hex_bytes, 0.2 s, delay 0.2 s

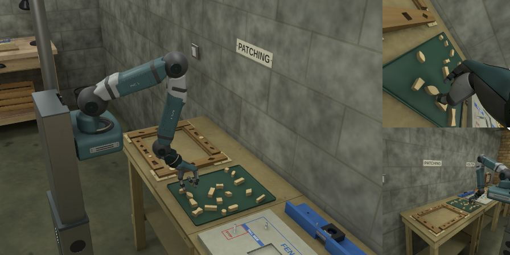R -3 1010 1405, 9 97 -21, 92 0 39, 20, tips 15 23 125, 15 72 125, 6 44 74. Base. Camera 1073, 0 46 89, 100 0 0

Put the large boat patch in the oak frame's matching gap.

81A7FE8C2806811804CAD800800800800800800800800800800800800
